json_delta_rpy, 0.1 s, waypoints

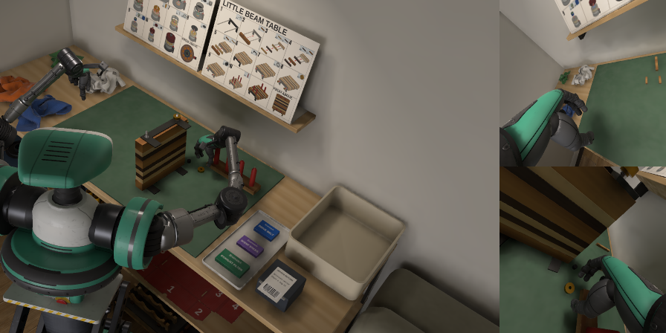R 652 -248 905, 0 1 -100, 64 77 0, 44, tips 15 17 125, 24 76 125, 7 76 125, -10 40 66, -21 39 60. L 615 206 1125, 1 0 -100, -96 -29 0, 40, tips 15 -19 125, 23 -74 125, 6 -75 125, -10 -40 66, -22 -39 60. Base. Camera -799 -521 2232, 74 5 -67, 19 -97 14

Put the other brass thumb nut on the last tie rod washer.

{"right": {"position": {"x": 8.4, "y": 10.0, "z": -17.4}, "rotation": {"roll": -0.1, "pitch": -0.1, "yaw": 0.0}, "thumb": {"thumb_x": 0.0, "thumb_y": 0.6, "thumb_z": -1.0}, "index": {"index_x": -0.3, "index_y": 0.1, "index_z": -0.3}, "middle": {"middle_x": 0.0, "middle_y": -0.5, "middle_z": 0.3}, "ring": {"ring_x": 0.0, "ring_y": 0.1, "ring_z": 0.1}, "little": {"little_x": 0.2, "little_y": 0.0, "little_z": 0.1}}, "left": {"position": {"x": -0.3, "y": 0.2, "z": 0.2}, "thumb": {"thumb_x": 0.5, "thumb_y": -0.4, "thumb_z": 0.0}, "index": {"index_x": 0.0, "index_y": 0.1, "index_z": 0.0}, "middle": {"middle_x": 0.0, "middle_y": -0.1, "middle_z": 0.0}, "ring": {"ring_x": -0.1, "ring_y": 0.1, "ring_z": -0.9}, "little": {"little_x": 0.2, "little_y": 0.0, "little_z": 0.1}}, "base": {"forward": -0.8, "left": 0.6, "turn_left": -0.1}}
